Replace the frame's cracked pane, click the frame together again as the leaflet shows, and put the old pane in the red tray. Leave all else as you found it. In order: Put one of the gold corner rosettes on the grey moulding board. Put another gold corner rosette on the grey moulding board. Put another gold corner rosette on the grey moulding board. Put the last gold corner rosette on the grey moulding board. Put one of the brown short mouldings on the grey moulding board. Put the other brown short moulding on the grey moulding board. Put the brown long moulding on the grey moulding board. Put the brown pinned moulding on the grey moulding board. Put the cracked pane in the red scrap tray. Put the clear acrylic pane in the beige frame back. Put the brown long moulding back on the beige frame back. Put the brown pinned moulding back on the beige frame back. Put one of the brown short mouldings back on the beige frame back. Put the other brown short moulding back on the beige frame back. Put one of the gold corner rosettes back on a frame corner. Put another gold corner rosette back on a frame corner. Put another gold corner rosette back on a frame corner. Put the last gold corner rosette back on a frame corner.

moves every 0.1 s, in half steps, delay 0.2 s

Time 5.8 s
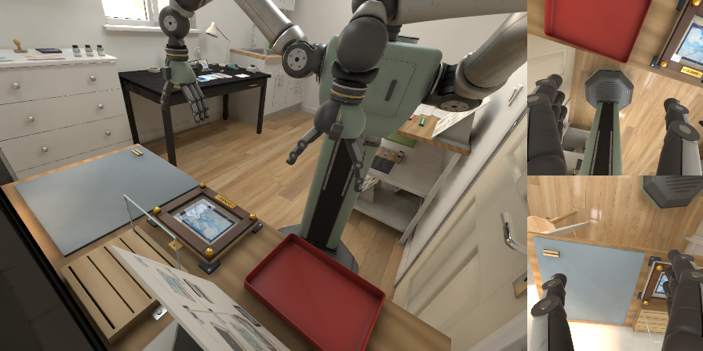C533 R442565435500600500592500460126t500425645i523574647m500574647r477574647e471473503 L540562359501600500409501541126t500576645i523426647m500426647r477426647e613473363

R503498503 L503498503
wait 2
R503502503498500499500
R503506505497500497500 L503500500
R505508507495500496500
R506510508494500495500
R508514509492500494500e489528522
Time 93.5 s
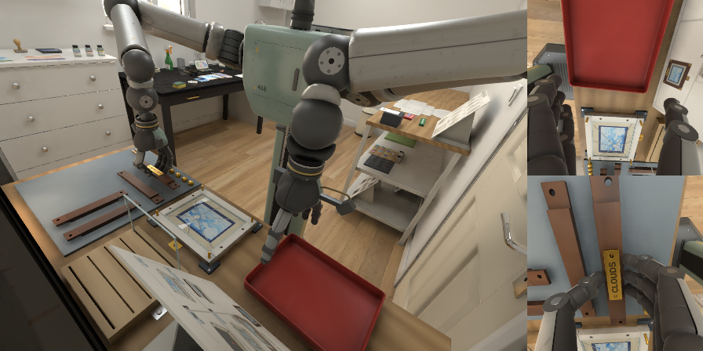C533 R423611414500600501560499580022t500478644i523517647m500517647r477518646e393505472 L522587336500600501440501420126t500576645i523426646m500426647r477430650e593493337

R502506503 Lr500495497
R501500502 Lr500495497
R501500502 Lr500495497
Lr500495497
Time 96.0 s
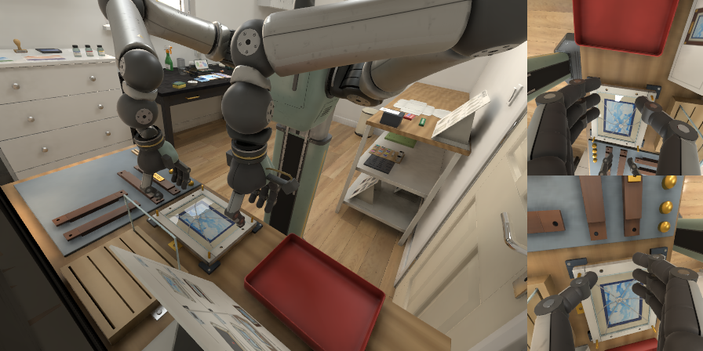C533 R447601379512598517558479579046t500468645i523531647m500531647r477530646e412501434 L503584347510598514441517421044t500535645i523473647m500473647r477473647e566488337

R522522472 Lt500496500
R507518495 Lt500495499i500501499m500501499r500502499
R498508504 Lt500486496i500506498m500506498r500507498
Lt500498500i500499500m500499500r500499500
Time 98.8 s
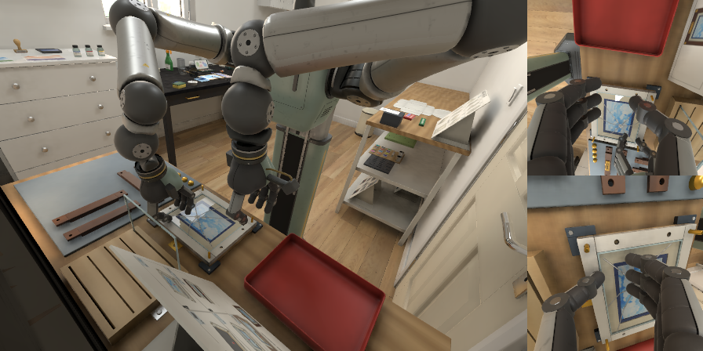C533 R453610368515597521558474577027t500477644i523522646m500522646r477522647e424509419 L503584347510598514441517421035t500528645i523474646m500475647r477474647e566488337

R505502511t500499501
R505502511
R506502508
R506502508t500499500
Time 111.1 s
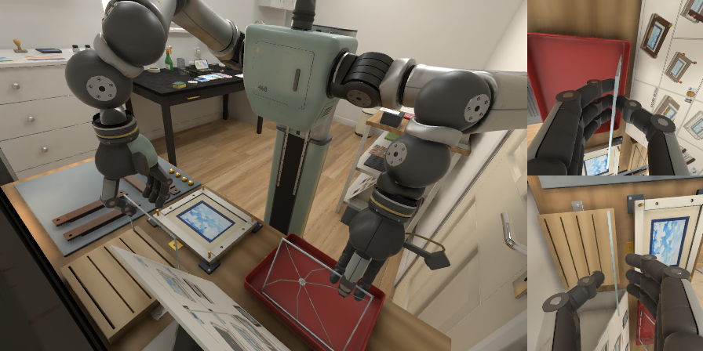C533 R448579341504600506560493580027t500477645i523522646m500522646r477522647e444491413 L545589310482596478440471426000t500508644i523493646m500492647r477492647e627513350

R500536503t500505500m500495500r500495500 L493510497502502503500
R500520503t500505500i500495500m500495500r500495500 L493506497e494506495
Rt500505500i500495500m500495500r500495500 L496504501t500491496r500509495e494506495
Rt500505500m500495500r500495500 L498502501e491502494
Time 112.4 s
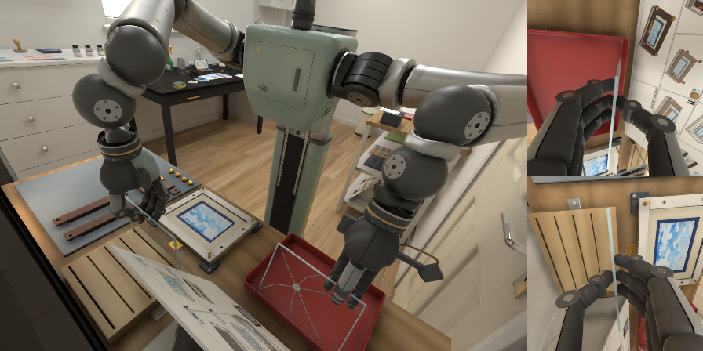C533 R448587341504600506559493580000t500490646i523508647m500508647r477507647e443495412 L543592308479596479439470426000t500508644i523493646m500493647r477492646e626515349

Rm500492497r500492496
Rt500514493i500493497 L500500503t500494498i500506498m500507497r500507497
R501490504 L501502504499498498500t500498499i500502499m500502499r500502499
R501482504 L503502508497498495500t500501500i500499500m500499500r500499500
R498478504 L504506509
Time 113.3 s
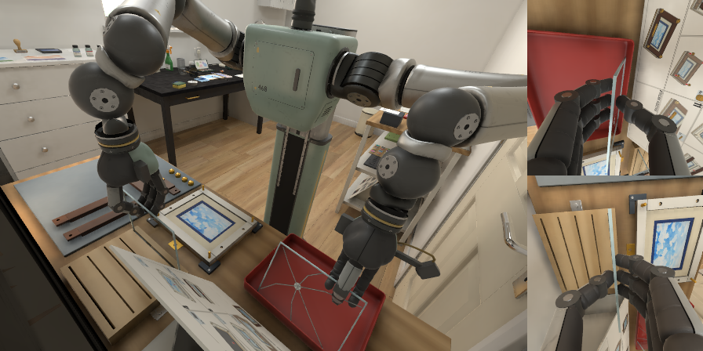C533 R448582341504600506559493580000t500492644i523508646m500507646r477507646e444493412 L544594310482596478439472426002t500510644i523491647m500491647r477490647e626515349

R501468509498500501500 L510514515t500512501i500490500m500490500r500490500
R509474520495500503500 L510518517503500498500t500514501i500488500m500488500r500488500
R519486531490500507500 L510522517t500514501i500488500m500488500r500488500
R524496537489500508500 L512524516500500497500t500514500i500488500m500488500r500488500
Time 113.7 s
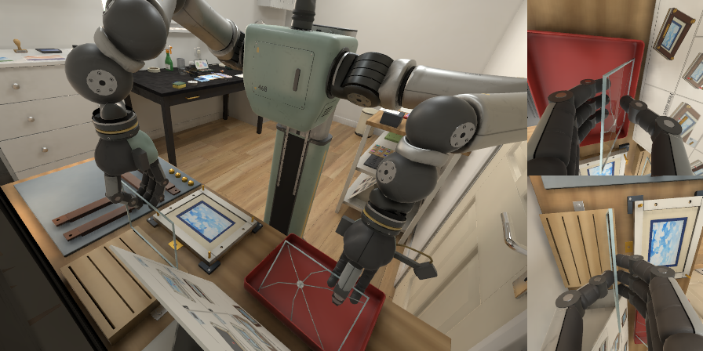C533 R448577342503600505559494580000t500492644i523508646m500507646r477507646e445490413 L546597312483596480439474425016t500517644i523484647m500483647r477483647e627516349

R525500539489500508500 L512526516502500496500t500512500i500489500m500489500r500489500
R527502538489500508500 L512530516503500498500t500508500
R527500538487500509500 L510532515503500498500e502516499
R527500538487500509500 L512532516e500516500
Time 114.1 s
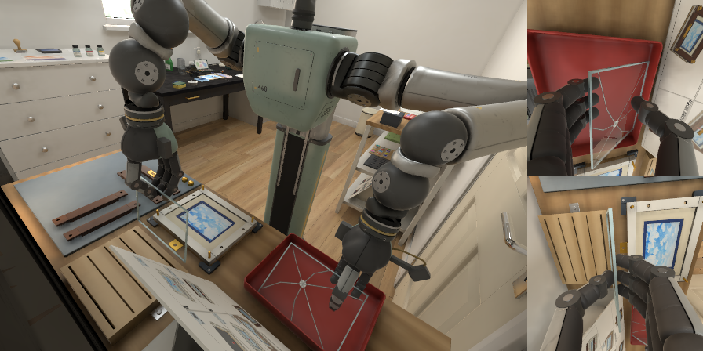C533 R453576349497600497560504580000t500492644i523508646m500507646r477507646e436485421 L549603315485597482438477425044t500532645i523470647m500470647r477470647e628518350

R527500538489500508500 L510530515502500499500e503512500
R528502539489500508500 L506526513502500499500e499506498
R525502539489500508500 L507524510e499506498
R524502537489500508500 L503518508e502508499
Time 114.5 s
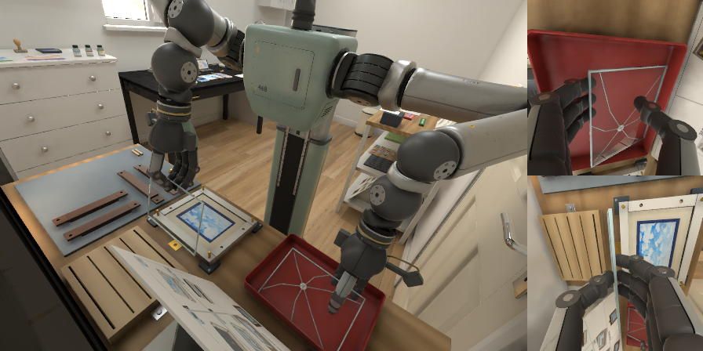C533 R460577357489598486559517579000t500492644i523508646m500507646r477507646e430481427 L551611318487598484438479424050t500534645i523467647m500467647r477467647e628522350

R524502537489500508500 L506512508
R525502539489500508500 L505504507
R524504537489500508500 L503498508
R519512531490500507500 L503498508
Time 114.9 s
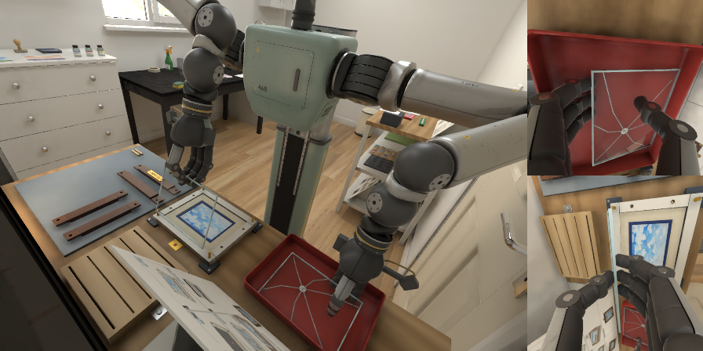C533 R465578365483596478557528577000t500492644i523508646m500507646r477507646e430479429 L552615319487598484438479424050t500534645i523467647m500467647r477467647e629523351

R513520522493500505500e511498492 L503498508
R505524514e506506491 L503498508
R499522508 L503496505
R497514507 L503496505
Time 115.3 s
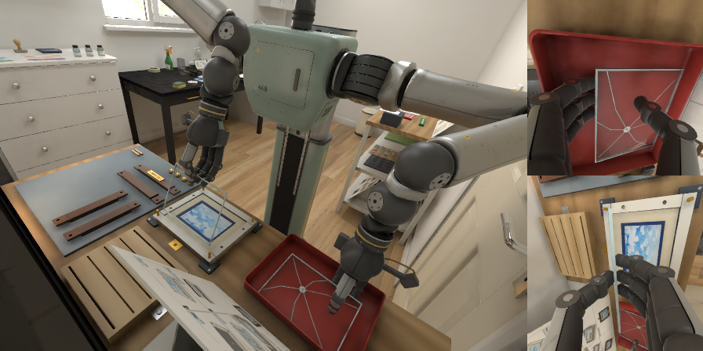C533 R468581369479594473556534575000t500492644i523508646m500507646r477507646e432479428 L553615321486598484438479424050t500534645i523467647m500467647r477467647e630523351

L503492508
L501470509
L494444509
L473430517505498497500
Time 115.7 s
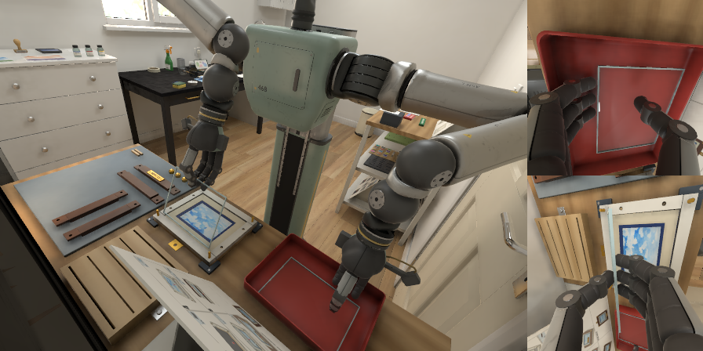C533 R468584369479594473556534575000t500492644i523508646m500507646r477507646e431480427 L554612321486598484438479424050t500534645i523467647m500467647r477467647e631524353

L447428525508498494500
L424436534510498490500
L414446541514498488500e393422439
L411452544515496490500e383406453
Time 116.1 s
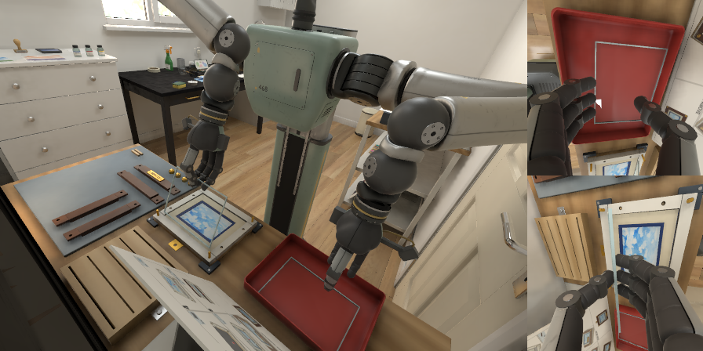C533 R468584369479594473556534575000t500492644i523508646m500507646r477507646e431480427 L546599325489599487438483423050t500534645i523467647m500467647r477467647e626519348

L414452541515496490500e386408468
L434462535511498492500e407436483
L451472525508498494500e435458492
Rt500513494m500491496 L473484514e463476497
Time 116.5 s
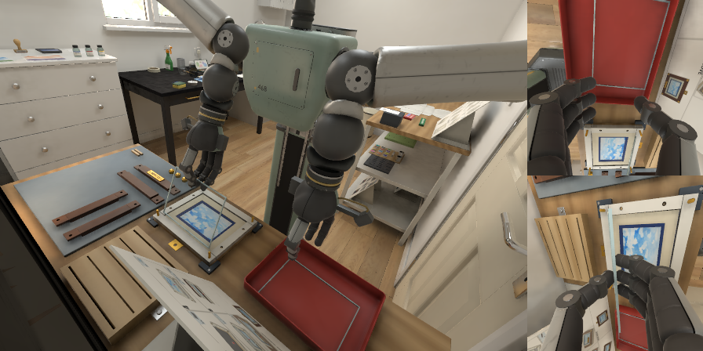C533 R468584369480594473557534575000t500492644i523508646m500507646r477507646e431480427 L528589333498600497439497420050t500534645i523467647m500467647r477467647e602500338

hold
hold
hold
hold
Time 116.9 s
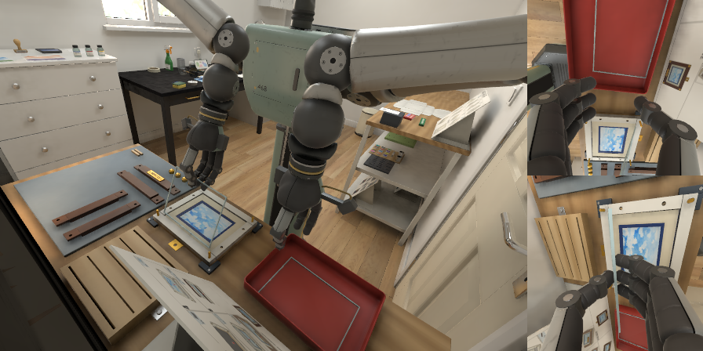C533 R468584369480594473556534575000t500492645i523508646m500507646r477507646e432480427 L523587336500600500440500420050t500534645i523467647m500467647r477467647e594494337

hold
L498498504
L497498502
hold
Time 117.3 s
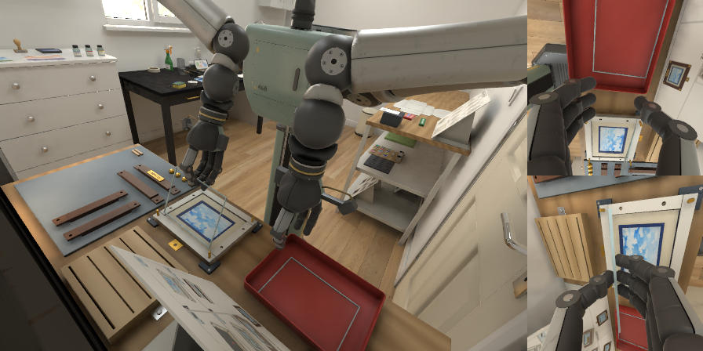C533 R468584369480594473556534575000t500492645i523508646m500507646r477507646e431480427 L523587336500600500440500420050t500534645i523467647m500467647r477467647e594494337

hold
hold
R508502504500500503500
R511506505501500504500
R508508504
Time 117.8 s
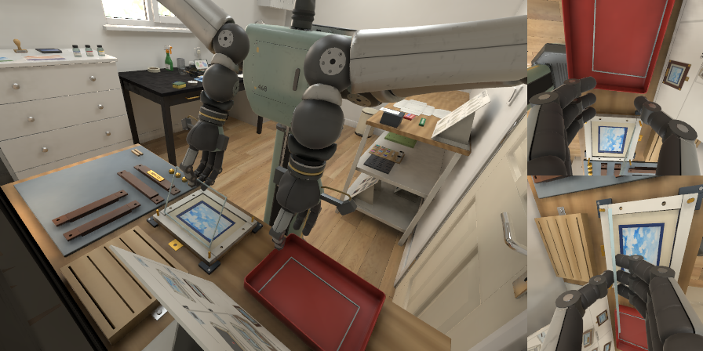C533 R468584369480594473556534575000t500492645i523508646m500507646r477507646e431480427 L523587336500600500440500420050t500534645i523467647m500467647r477467647e593494337

R502506503
R500504500
R502500499
R501500502
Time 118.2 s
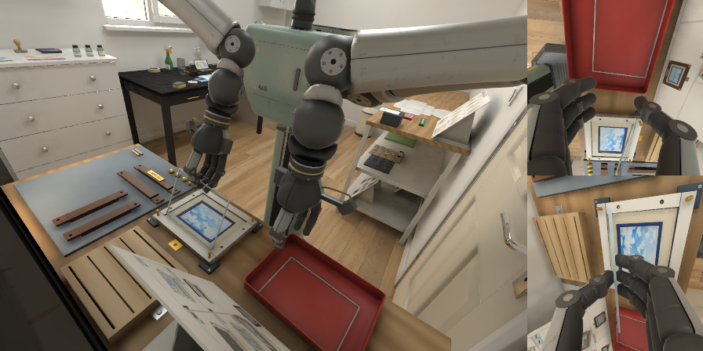C533 R470586370478594474556534575000t500492645i523508646m500507646r477507646e434481425 L523587336500600500440500420050t500534645i523467647m500467647r477467647e593494337

R498500504499498498500
R495500503498498497500
R492500503
R494500502
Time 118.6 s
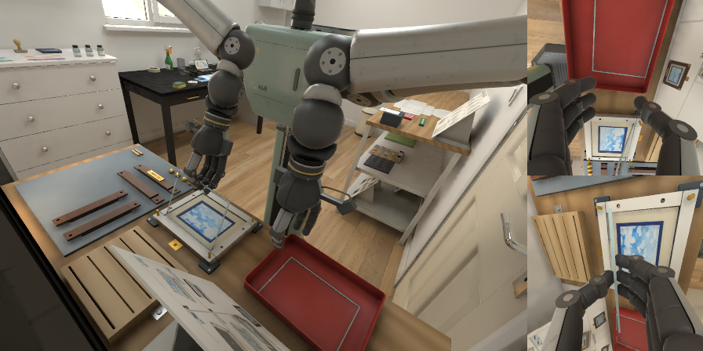C533 R470586369478594473556534576000t500492645i523508646m500507646r477507646e434481424 L523587336500600500440500420050t500534645i523467647m500467647r477467647e593494337

R497498500
R499498498
R498500501
hold
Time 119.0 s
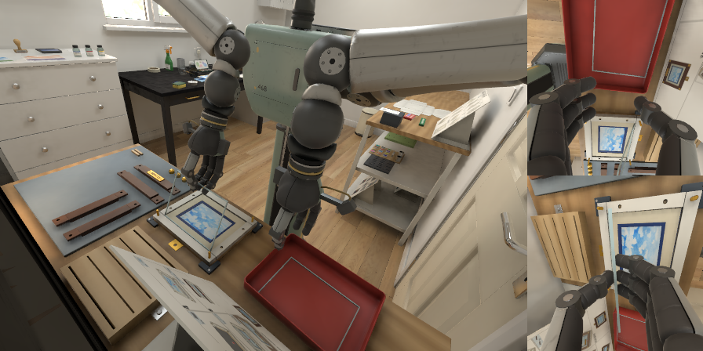C533 R468586369479594473556534576000t500491645i523508646m500507646r477507646e432482425 L523587336500600500440500420050t500534645i523467647m500467647r477467647e593494337

hold
R501502504t500507497i500496498m500496498r500496498 L500496503t500503500i500497500m500497500r500497500
R503502508499502498500t500501500i500499500m500499500r500499500 Lt500507500i500493500m500493500r500494500
R505504511t500499500i500501500m500501500r500501500 Lt500510500i500490500m500490500r500490500
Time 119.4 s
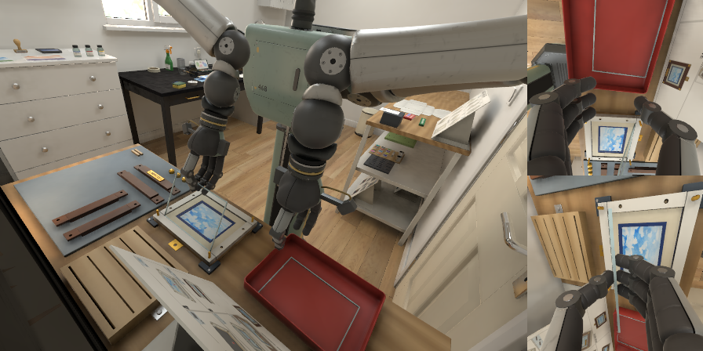C533 R468587369479594473556534576000t500491645i523508646m500507646r477507646e432482425 L523587336500600500440500420050t500535645i523467647m500467647r477466647e593494337

R505506511i500501500r500501500 Lt500512500i500488500m500488500r500489500
R507510510t500499500i500501500m500501500 Lt500513500i500488500m500488500r500488500
R508512511t500499500i500502500m500501500r500501500 L500498503t500513500i500488500m500488500r500488500
R508514514t500495500i500505500m500505500r500505500 Lt500513500i500488500m500488500r500488500
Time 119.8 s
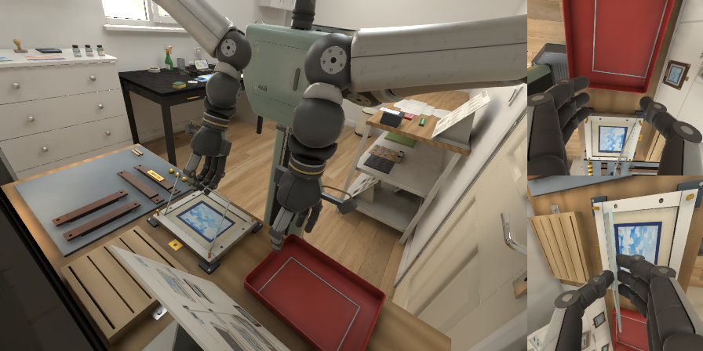C533 R469588370480594472557534575001t500490645i523509646m500509647r477509647e432482425 L523586336500600500440500420070t500544645i523457647m500457647r477457647e593494337

R509516516t500490500i500508500m500509500r500510500 Lt500513500i500488500m500488500r500488500
R510520517t500488500i500511500m500511500r500512500
R510522517t500487500i500512500m500512500r500512500 Lm500495499
R509524516t500487500i500513500m500512500r500512500
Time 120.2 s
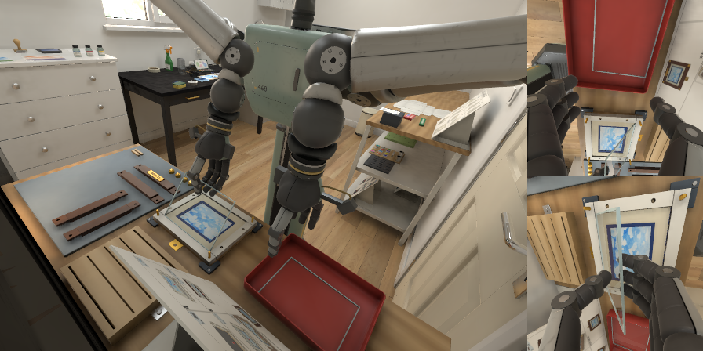C533 R471592373480594473557534575012t500485645i523514646m500514647r477514647e433484423 L523586336500600500440500420098t500558645i523443647m500442647r477443647e593494337

R510528515t500487500i500513500m500512500r500512500
R510530515t500489500i500510500m500510500r500510500
R509530516t500493500e510518486
R508530514i500503500e512514486
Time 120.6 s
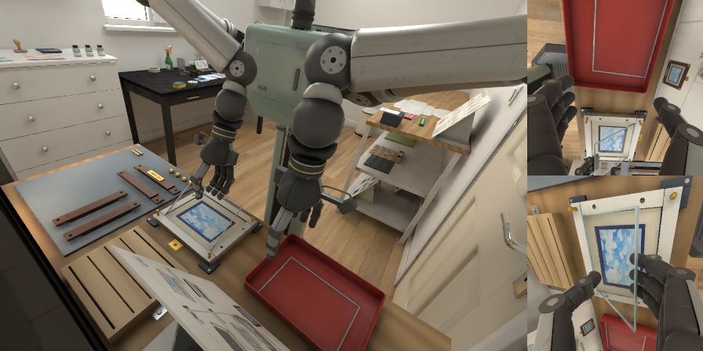C533 R474598376480594473557534575040t500471645i523529647m500528647r477528647e434488420 L523586336500600500440500420104t500561645i523440647m500439647r477440647e593494337

R509530513e511518485
R506526513e508518487
R505520511e503518490
R504514509
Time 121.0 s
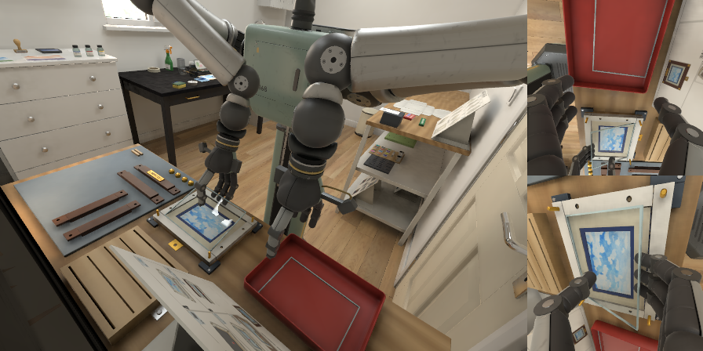C533 R476605378479594473557534575050t500466645i523533647m500533647r477533647e437492416 L523586336500600500440500420105t500562645i523440647m500439646r477440647e593494337

R504510509
R504506509
R503502508
R503498508
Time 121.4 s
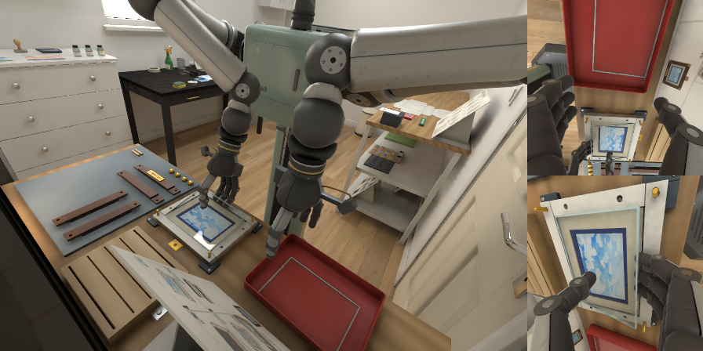C533 R477608380480594473557534575050t500466645i523533647m500533647r477533647e437494415 L523586336500600500440500420105t500562645i523440647m500439646r477440647e593494337

R503498508
R502498506
R503498505
R505498507
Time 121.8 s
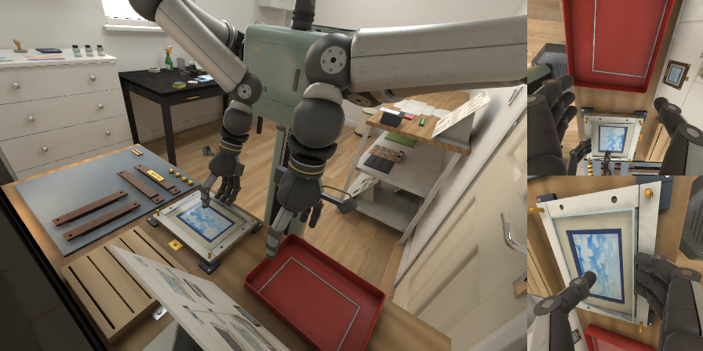C533 R477608381480594473557534575050t500466645i523533647m500533647r477533647e438494415 L523586336500600500440500420105t500562645i523440647m500439646r477440647e593494337

R504498509
hold
hold
hold
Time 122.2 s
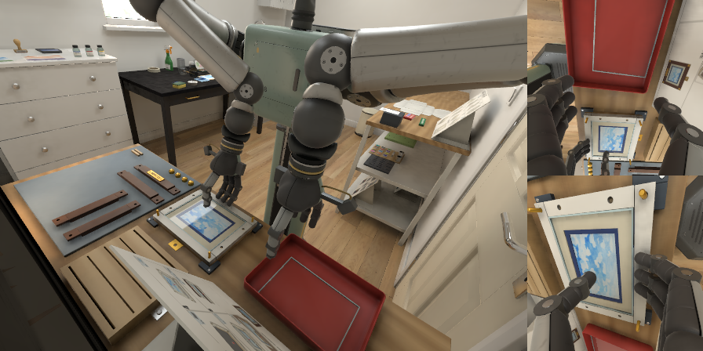C533 R478608382480594473557534575050t500466645i523533647m500533647r477533647e438494415 L523586336500600500440500420105t500562645i523440647m500439646r477440647e593494337

R500488503t500501500
R495478503t500505499i500498500m500497500r500497500
R471476511503500498500t500502500i500499500m500498500r500498500
R442480522508500494500t500503500i500498500
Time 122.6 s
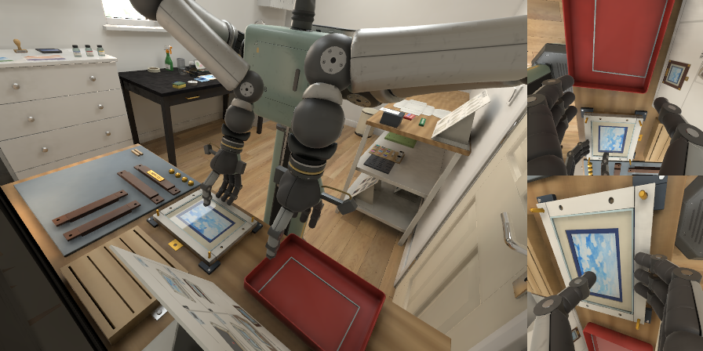C533 R478606382480594473557534575049t500466645i523533647m500533647r477533647e437493416 L523586336500600500440500420105t500562645i523440647m500439646r477440647e593494337

R415488529511500492500t500499500i500498500m500499500r500499500
R401496533513500491500t500499500
R397500534513500491500t500499500e410502588
R397498534513500491500e423502592
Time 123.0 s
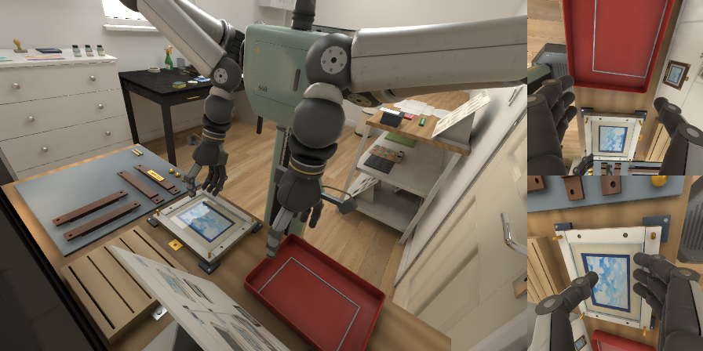C533 R464603386484596479558527577045t500468645i523532647m500531647r477531647e425491425 L523586336500600500440500420105t500562645i523440647m500439646r477440647e593494337

R399496535513500491500e436504590
R397498534513500491500e444508587
R397500534513500491500e455510578
R398500533513502491500e459524571
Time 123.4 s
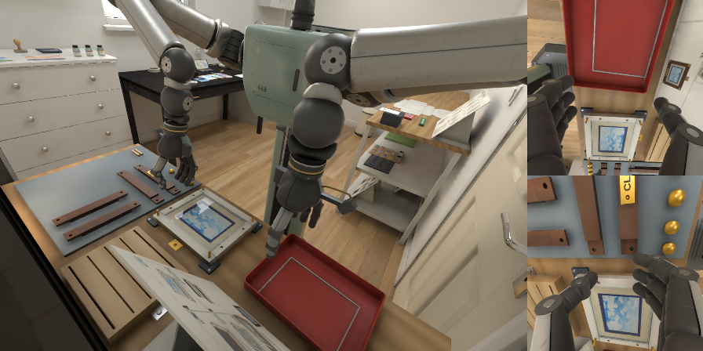C533 R439603394492599489559514579046t500468645i523531647m500531647r477531647e405492450 L523586336500600500440500420105t500562645i523440647m500439646r477440647e594495337

R400502532513502491500e462534564
R406510530511500492500e469540549
R437526522508500494500e479544522
R474536511e488538501
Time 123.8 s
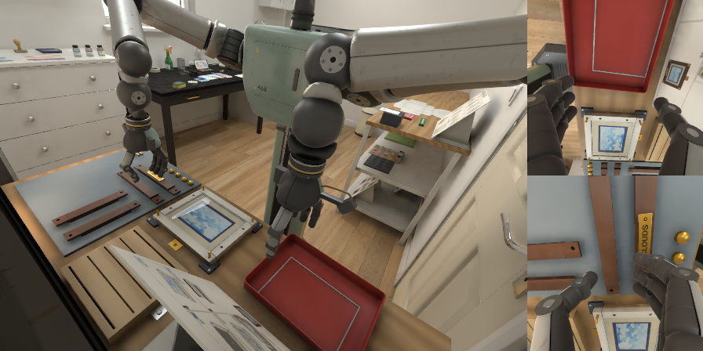C533 R420604400498600497560503580046t500468645i523531647m500531647r477531647e399496461 L523586336500600500440500420105t500562645i523440647m500439646r477440647e594495337

R493524505501500502500
R501508502
hold
hold
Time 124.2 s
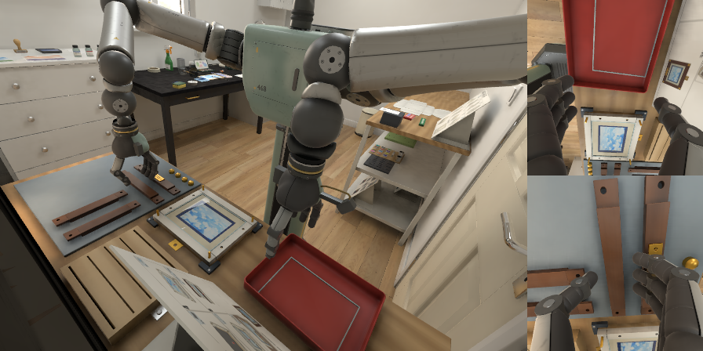C533 R413610402500600500560500580046t500468645i523531647m500531647r477531647e395503465 L522586336500600500440500420105t500562645i523440647m500439646r477440647e594494337

hold
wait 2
R502498499
hold
hold
